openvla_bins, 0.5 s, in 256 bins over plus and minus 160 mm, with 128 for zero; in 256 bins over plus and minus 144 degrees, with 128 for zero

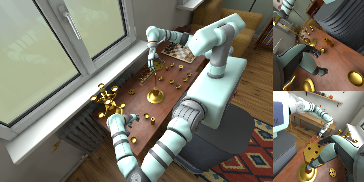R 134 -164 852, 47 73 50, -61 68 -41, 70, tips 13 -3 105, 19 79 106, 5 80 106. L -16 209 842, 12 61 78, -65 65 -41, 48, tips 12 -9 104, 20 -70 105, 6 -69 105. Base. Camera 909, -11 -61 -79

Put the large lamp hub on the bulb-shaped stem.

122 145 129 128 129 129 175 127 128 128 128 128 128 128 128 128 128 128 128 128 128 128 151 128 128 128 128 128 128 128 128 128 128 128 128
